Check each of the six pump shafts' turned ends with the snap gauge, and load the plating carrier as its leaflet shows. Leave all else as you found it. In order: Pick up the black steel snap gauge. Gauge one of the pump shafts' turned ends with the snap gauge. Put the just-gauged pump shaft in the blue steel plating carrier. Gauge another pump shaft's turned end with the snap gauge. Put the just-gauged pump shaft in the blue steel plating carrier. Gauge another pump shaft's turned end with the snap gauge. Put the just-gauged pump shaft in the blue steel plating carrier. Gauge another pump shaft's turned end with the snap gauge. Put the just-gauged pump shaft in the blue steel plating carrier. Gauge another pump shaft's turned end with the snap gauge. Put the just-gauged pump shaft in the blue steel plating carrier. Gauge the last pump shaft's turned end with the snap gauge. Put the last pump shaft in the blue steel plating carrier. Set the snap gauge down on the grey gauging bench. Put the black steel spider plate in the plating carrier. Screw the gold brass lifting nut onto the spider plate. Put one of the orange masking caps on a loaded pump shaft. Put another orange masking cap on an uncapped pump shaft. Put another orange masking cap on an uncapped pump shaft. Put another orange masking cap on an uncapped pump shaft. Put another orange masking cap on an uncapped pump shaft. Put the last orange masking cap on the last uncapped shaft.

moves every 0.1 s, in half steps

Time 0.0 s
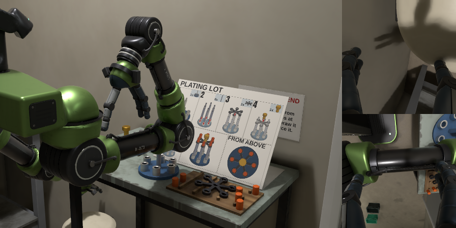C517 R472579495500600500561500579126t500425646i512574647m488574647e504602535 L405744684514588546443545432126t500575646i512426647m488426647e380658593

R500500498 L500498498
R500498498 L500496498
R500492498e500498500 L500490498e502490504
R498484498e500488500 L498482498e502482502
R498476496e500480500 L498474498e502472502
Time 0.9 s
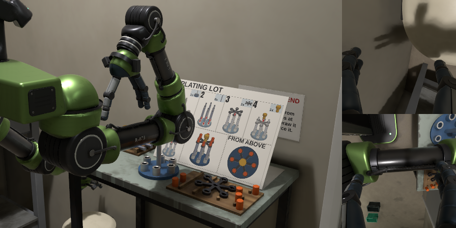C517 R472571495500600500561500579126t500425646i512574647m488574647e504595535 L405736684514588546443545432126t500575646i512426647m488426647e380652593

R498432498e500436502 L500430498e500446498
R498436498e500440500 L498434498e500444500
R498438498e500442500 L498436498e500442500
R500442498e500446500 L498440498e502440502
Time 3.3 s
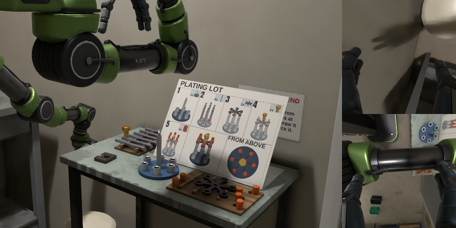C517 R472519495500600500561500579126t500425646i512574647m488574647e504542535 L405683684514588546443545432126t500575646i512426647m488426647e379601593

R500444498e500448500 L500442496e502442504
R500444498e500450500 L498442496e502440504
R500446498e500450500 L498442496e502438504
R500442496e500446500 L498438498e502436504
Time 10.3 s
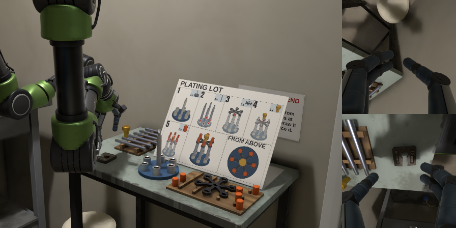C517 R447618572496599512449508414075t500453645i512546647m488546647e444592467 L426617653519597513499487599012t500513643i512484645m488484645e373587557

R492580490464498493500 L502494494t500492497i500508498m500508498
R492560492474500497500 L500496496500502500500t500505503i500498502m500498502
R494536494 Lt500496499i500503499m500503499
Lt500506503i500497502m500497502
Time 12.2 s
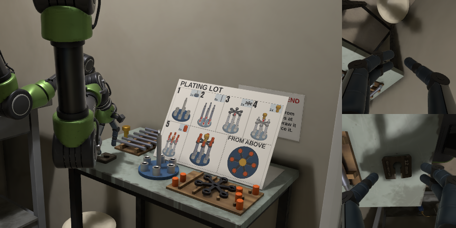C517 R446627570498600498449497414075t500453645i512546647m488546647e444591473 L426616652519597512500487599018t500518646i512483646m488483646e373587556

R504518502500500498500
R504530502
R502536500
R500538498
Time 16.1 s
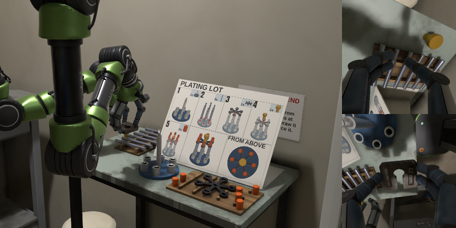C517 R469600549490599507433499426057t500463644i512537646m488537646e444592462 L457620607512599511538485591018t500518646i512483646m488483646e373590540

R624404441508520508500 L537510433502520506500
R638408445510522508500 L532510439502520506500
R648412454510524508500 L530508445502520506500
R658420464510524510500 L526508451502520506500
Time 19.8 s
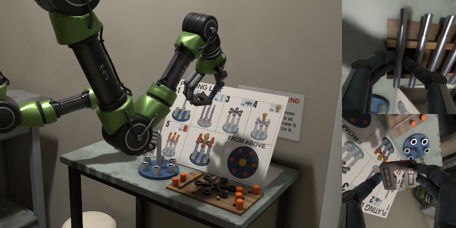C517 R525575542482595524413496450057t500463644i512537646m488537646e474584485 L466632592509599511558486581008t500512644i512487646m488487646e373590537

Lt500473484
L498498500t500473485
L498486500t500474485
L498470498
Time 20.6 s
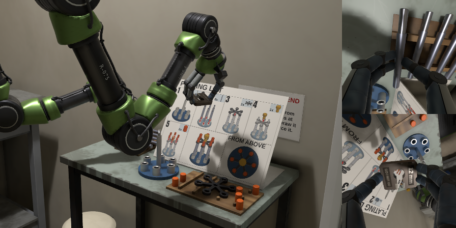C517 R525575542482595524413496450057t500463644i512537646m488537646e474584485 L467626589508600505551492585008t500512644i512487646m488487646e375590537

L522470459446440504500
L524474457436432504500
L526476459432426505500
L526476461430424505500
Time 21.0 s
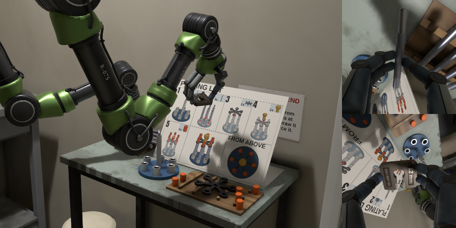C517 R525575543482595524413496450057t500463644i512537646m488537646e474584485 L472622581510596475518523596008t500512644i512487646m488487646e385587543

L528474461428422505500
L529474463428422505500
R496496500 L531472465428422505500
L533472467428424505500
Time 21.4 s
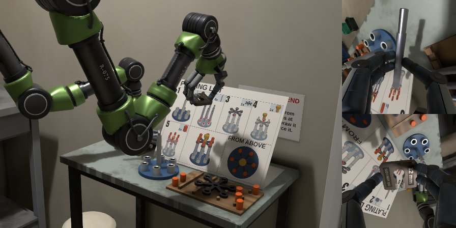C517 R525575543482595524413496450057t500463644i512537646m488537646e474584485 L477618575524581447479558579008t500512644i512487646m488487646e393583549

L535468471428424505500
L537466473428424505500
L537464475430424505500
L537464477428424503500t500474486i500523488m500523488
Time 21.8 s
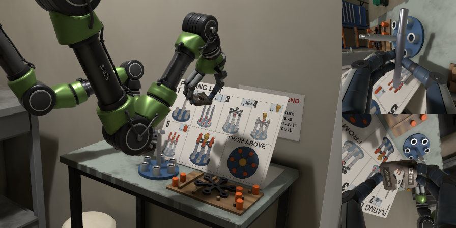C517 R525575543482595524413496450057t500463644i512537646m488537646e474584485 L484613570548559435453580538008t500512644i512487646m488487646e394581553

L539462479428422503500
L541460482428422503500
L543458486428422505500
L543454488428424503500
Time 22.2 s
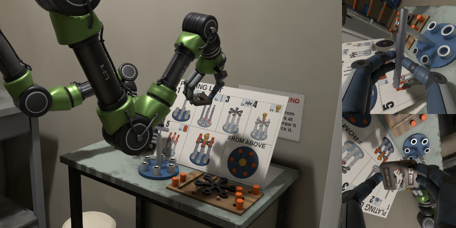C517 R525575543482595524413496450057t500463644i512537646m488537646e474584485 L492607567573536442446583484008t500512644i512487646m488487646e390582553

L543454488428424503500
L543454488428424503500
L545452486428422503500
L547452484428422503500
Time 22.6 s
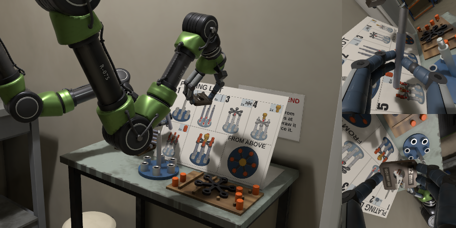C517 R525575543482595524413496450057t500463644i512537646m488537646e474584485 L500599566592521466462566436008t500512644i512487646m488487646e385586549

L549450480428424503500
L551450476430426501500
L555452466440436502500
L556456458452448500500
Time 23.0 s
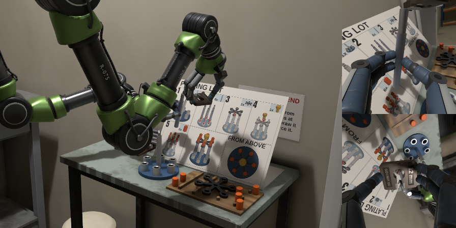C517 R525575543482595524413496450057t500463644i512537646m488537646e474584485 L508592563599516497491537408008t500512644i512487646m488487646e379588542

L548464454468466499500
L536476455t500475487
L521486469
L511492482
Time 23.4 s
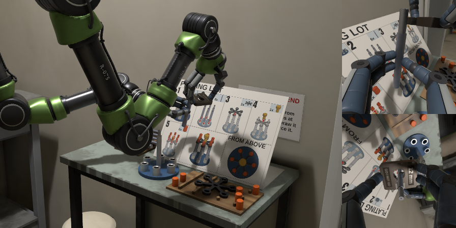C517 R525575543482595524413496450057t500463644i512537646m488537646e474584485 L514589557598516506502527404008t500512644i512487646m488487646e380589539

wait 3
L496496498
hold
R494494504502500502500
R489492514
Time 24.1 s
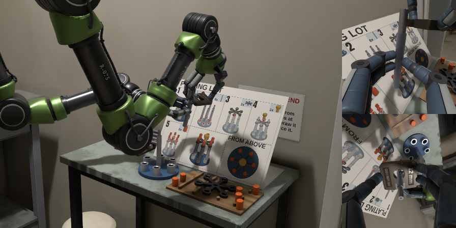C517 R525575543481595524413496450057t500463644i512537646m488537646e474584485 L515589557599516506502527404008t500512644i512487646m488487646e380589539

R487488524504500502500
R483486527
R483486525
R483488521
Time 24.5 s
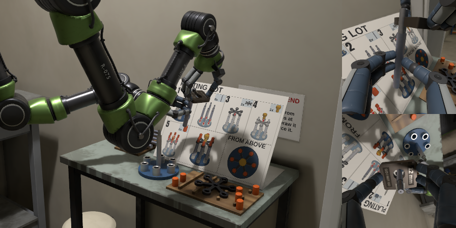C517 R523573547480595526414496450057t500463644i512537646m488537646e474584487 L515589557599516506502527404008t500512644i512487646m488487646e380589539

R487490516
hold
hold
hold
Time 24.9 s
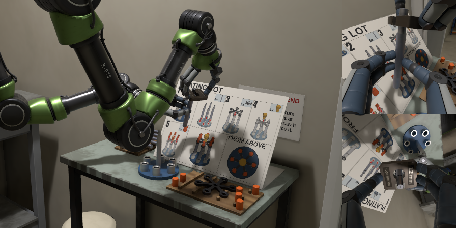C517 R522572549480595526414496450057t500463644i512537646m488537646e474583488 L515589557599516506502527404008t500512644i512487646m488487646e380589539

hold
R500500492
R505502484 L496498502
R509506476 L488492512
R511506472 L477488523498500498500
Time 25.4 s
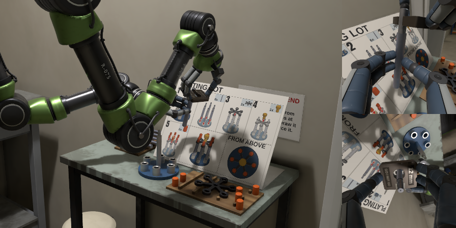C517 R523573546480595526413496450057t500463644i512537646m488537646e474584487 L514588558599516506502527404008t500512644i512487646m488487646e380589539

R509508470 L461486521492504496500
R507506472 L450490508484508491500
R503504480 L439506478476514487500
L438522446471516485500
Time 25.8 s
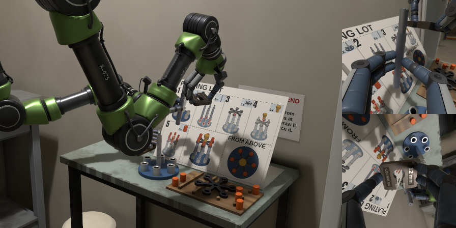C517 R525575543480595526413496450057t500463644i512537646m488537646e474585484 L507588558599512501498519402008t500512644i512487646m488487646e375590538

L447544422469518483500
L461554412471516483500
R498496498498500500500 L477554421475514485500
L488548436482510489500
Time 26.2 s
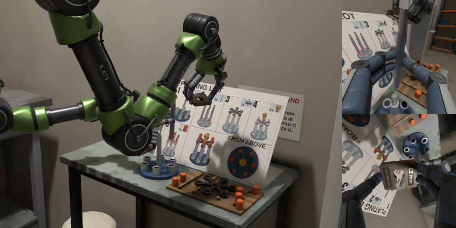C517 R525575542480595526413496450057t500463644i512537646m488537646e474585484 L501595545600503491491504400008t500512644i512487646m488487646e368591534

L494544460488506494500t500476488i500524488m500524488
R498498500 L497544476
L496556490498502498500
L496566496
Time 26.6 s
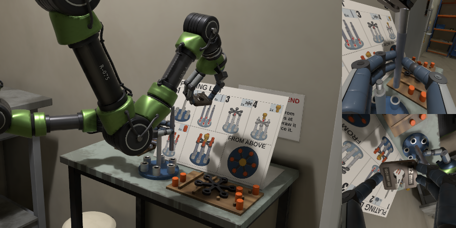C517 R525575542480595525413495450057t500463644i512537646m488537646e474584484 L501603541599501489489501401008t500513644i512488646m488488646e367591534

L496568498
L498558500
L496540498
hold
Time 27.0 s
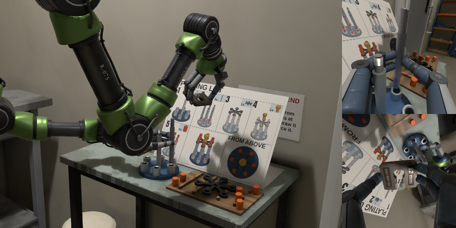C517 R525575543480595525413495450057t500463644i512537646m488537646e474585484 L501612541599500489489501401008t500513644i512487646m488487646e369591534

hold
hold
hold
L496504496
L494510496498500500500
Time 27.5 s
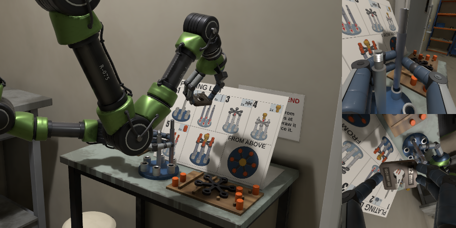C517 R525575542480595525413495450057t500463644i512537646m488537646e474585484 L501613541599501489489501401008t500513644i512487646m488487646e370591535

L494516496
L494520496
L496526496
L496528496
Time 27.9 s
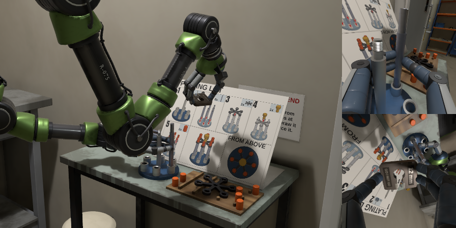C517 R525575542480595525413495450057t500463644i512537646m488537646e474585484 L501616541599500488488500401008t500513644i512487646m488488646e370591535

L496532496
L494530496
L494522496
hold
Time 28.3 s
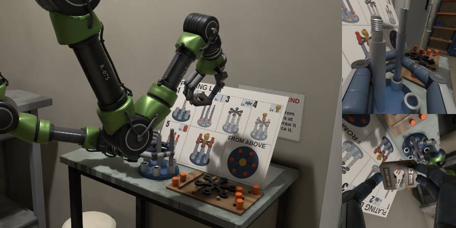C517 R525575542480595525413495450057t500463644i512537646m488537646e474585484 L501621541599500488488500401008t500513644i512487646m488487646e372590535

hold
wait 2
Lt500487495i500513495m500513495
L496498496t500501500i500501500m500501500
Lt500501500i500499500m500499500
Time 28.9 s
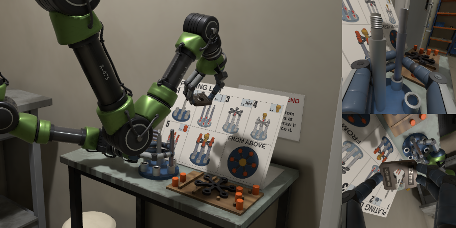C517 R525575542480595525413495450057t500463644i512537646m488537646e474585484 L501621541599501488488500401010t500514645i512487646m488487646e372590536

L494494496t500502500i500498500m500498500
L492478498t500503499i500497499m500497499
L492458498
L490434500t500502500i500498500m500498500
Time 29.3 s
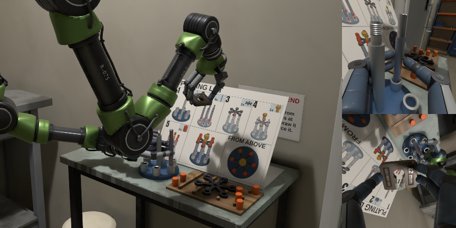C517 R525575542480595525413495450057t500463644i512537646m488537646e474585484 L501618541599500488488500401017t500517644i512483646m488483646e371591535

L488420500
L488412502500498498500i500499500m500499500
L486414501502498496500
L484420503512498488500
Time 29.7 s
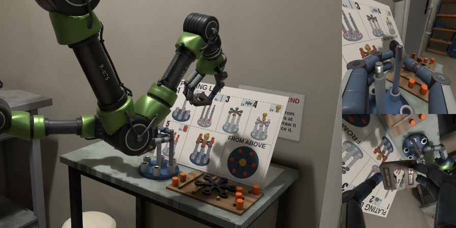C517 R525575542480595525413495450057t500463644i512537646m488537646e474585484 L500606541599500489489500401020t500518645i512481646m488480646e367591533

L480428507527496483500i500501500m500501500
L473440517549494474500t500501500i500500501
L469450525569492467500t500502500
Rt500531492i500473493m500473493 L465462531585494465500i500499500
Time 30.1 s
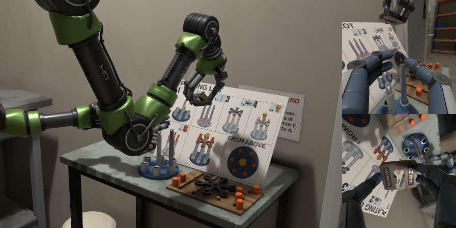C517 R525575542480595525413495450057t500463644i512537646m488537646e474584484 L496596543599491490493522403020t500519645i512481647m488481646e363592532

L463472535595494466500t500501501
L462480539601496468500
L462488541603496472500
L462494545603498476500
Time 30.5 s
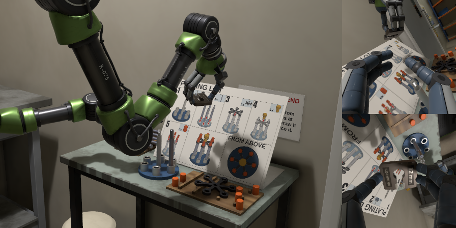C517 R525575542480595525413495450057t500463644i512537646m488537646e474584484 L491592549597479485503568427022t500520646i512481646m488481646e359592531

L462500549603500480500t500499500
L462504551605502484500t500500499i500501500
L462508553605504488500t500501500
L462514557604506494500t500501500
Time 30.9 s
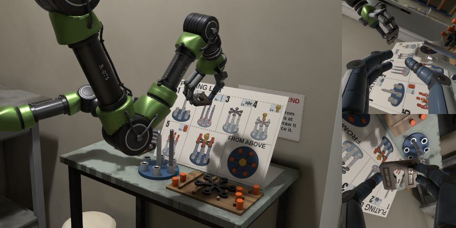C517 R525575542480595525413495450057t500463644i512537646m488537646e474584484 L485593556594481473511596474021t500520645i512481646m488481646e358592530

L462516559604510498500i500499500
L464522561606512504500t500496499i500502500m500502500
L466524561606516508500t500501500i500499500m500499500
L468528563604518512500t500497499i500503499m500502499
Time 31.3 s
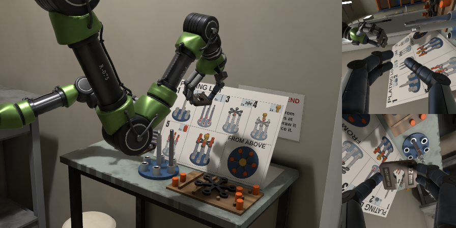C517 R525575542480595525413495450057t500463644i512537646m488537646e474584484 L480596565592501461512595529019t500518645i512482646m488482646e358592530

L470530561601522518500t500501500i500499500m500499500
L474534563599524522500t500497500i500502500m500502500
L476536561599528528500t500501501i500500501m500500501
L478538559597530532500t500497500i500502500m500502500
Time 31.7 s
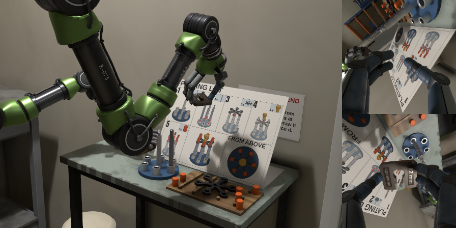C517 R525575542480595525413495450057t500463644i512537646m488537646e474585484 L476602575585532458510567573018t500518645i512483646m488483646e361592533

L480538557593534538500t500501500i500499500m500499500
L484540555590536542500t500501500i500499500m500500501
L486540551586540547500i500499500m500499500
L490540550584542551500
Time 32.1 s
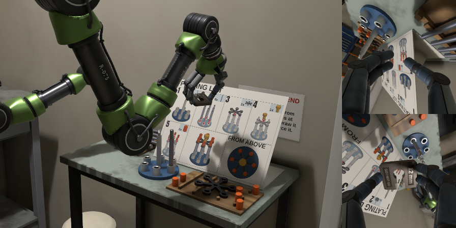C517 R525575542480595525413495450057t500463644i512537646m488537646e474585484 L473610584567567468517528595019t500518645i512482646m488482647e365591536

L492540546580544553500
L494540542576544557500
L496540540572544559500
L499538534562542558500
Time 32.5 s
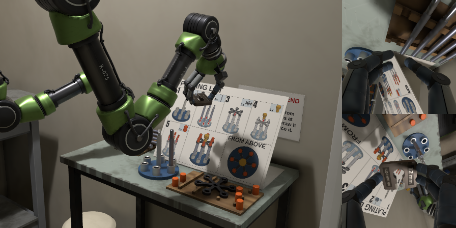C517 R525575542480595525413495450057t500463644i512537646m488537646e474585484 L471617592537592489537496593019t500518645i512482646m488482646e372590539

L501536530552538554500
L501532524538528544500
L499526518527520533500
L500516510515512521500
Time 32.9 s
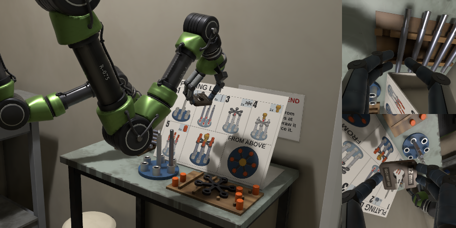C517 R525575542480595525413495450057t500463644i512537646m488537646e474585484 L471623597512599508555486583019t500518645i512482646m488482646e379589540

L498508504
hold
hold
hold
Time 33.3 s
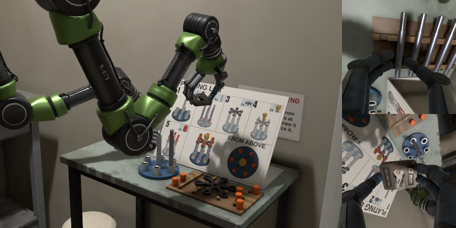C517 R525575542480595525413495450057t500463644i512537646m488537646e474585484 L471624597507599511558487581019t500518645i512482646m488482646e380588540

L500508502
L502520504500500498500
L502530504
L500534504
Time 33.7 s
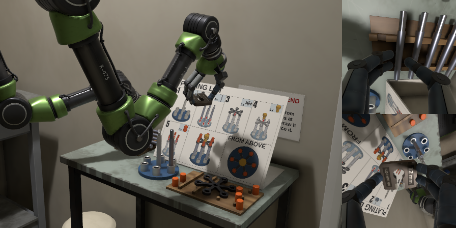C517 R525575542480595525413495450057t500463644i512537646m488537646e474585484 L472627598508599511558486581019t500518645i512482646m488482646e380588541

L500534504
L500530504t500497500i500504500m500503500
L500522502t500496500m500504500
L500514500t500496500i500504500m500504500
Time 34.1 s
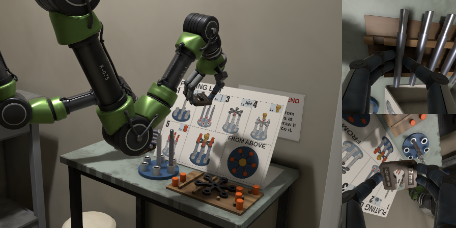C517 R525575542480595525413495450057t500463644i512537646m488537646e474585484 L472632598508599511558486581014t500516645i512485646m488485646e380588541

Lt500496500i500505500m500504500
Lt500501500i500500501m500504500
Lt500490496i500508497m500507497
Lt500479489i500516492m500515493
Lt500471483i500523488m500521489
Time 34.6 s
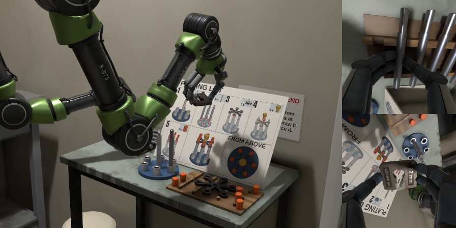C517 R525575542480595525413495450057t500463644i512537646m488537646e474585484 L472632598508599511558486581010t500514645i512487646m488487646e380588541

Lt500473484
L496496500t500474485m500521490
L496482500
L496464496t500475486
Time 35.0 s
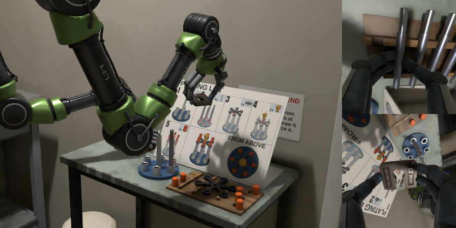C517 R525575542480595525413495450057t500463644i512537646m488537646e474585484 L472632598508599511558486581008t500512644i512487646m488487646e380588541

L497448486500498500500
L497440470494492500500
L496446452480476501500
L494456440462458503500
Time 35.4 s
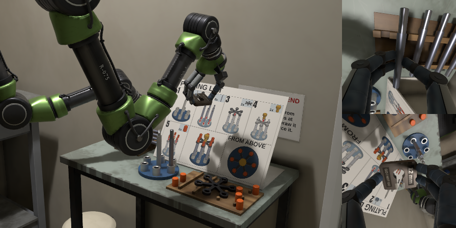C517 R525575542480595525413495450057t500463644i512537646m488537646e474585484 L472624595508599508554489583008t500512644i512487646m488487646e380588540

L497470434446442502500
L496480436436430504500
L498486440430424505500
L498490446428422505500
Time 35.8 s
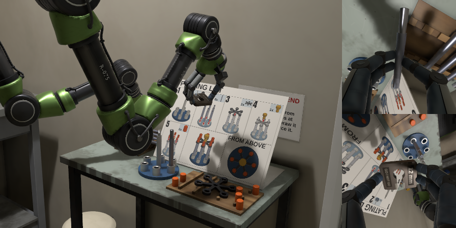C517 R525575542480595525413495450057t500463644i512537646m488537646e474585484 L471621584508598481524517596008t500512644i512487646m488487646e386586543

L502490448426420505500
L502492450426420505500
L504490452426420505500
L506490456426420505500
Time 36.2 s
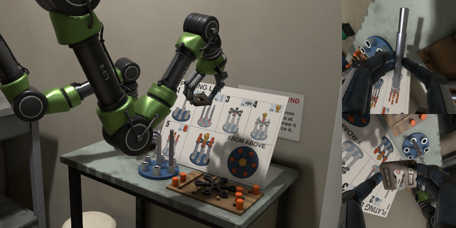C517 R525575542480595525413495450057t500463644i512537646m488537646e474585484 L472620575522584451484553583008t500512644i512487646m488487646e390584548

L508488460426420505500
L509488464426422505500
L513486468426422505500
L515484473426422505500
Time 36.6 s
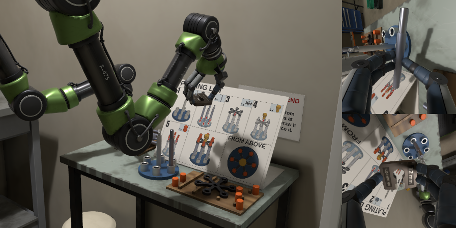C517 R525575542480595525413495450057t500463644i512537646m488537646e474585484 L475618569545562436455578544008t500512644i512487646m488487646e387585550

L519480477426420505500
L521478479426420505500
L525474485426420503500
L527470487426422503500
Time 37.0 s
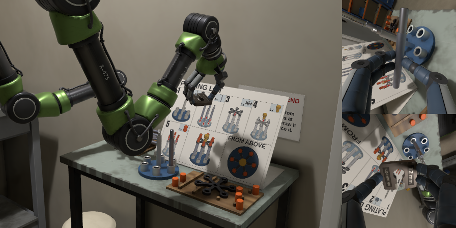C517 R525575542480595525413495450057t500463644i512537646m488537646e474585484 L479614566571539441445583489008t500512644i512487646m488487646e381587548

L530466491426422503500
L534464495426422503500
L538462497426422503500
L542458500426422503500
